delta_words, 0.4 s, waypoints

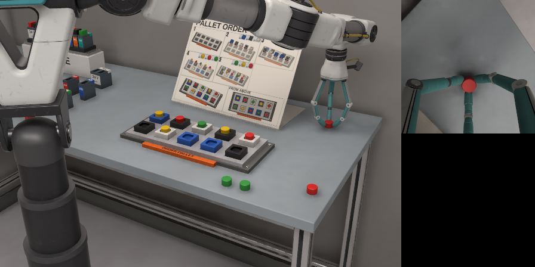R 382 657 1368, 0 100 0, -20 0 -98, 21, tips 0 -15 199, 15 9 199, -16 10 199. Base. Camera 675, -1 45 89, 100 2 0

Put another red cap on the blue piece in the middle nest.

R left 35 up 60 near 18 tipaway 0 close 14t500509497i489493496m510494496 B500500500
